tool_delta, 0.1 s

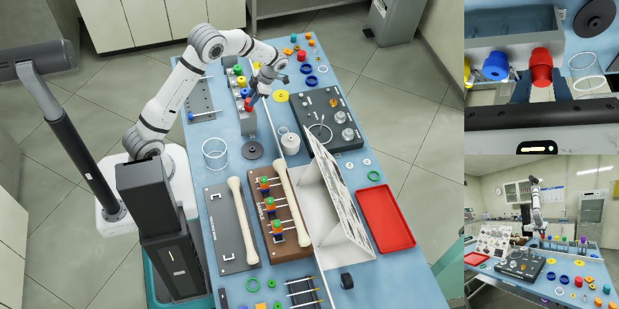R 8 1296 1153, -46 88 -10, 21 0 -98, 30. Base. Camera 1466, -4 82 56, 100 5 0

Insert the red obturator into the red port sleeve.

R500500500500500500512 B500500500
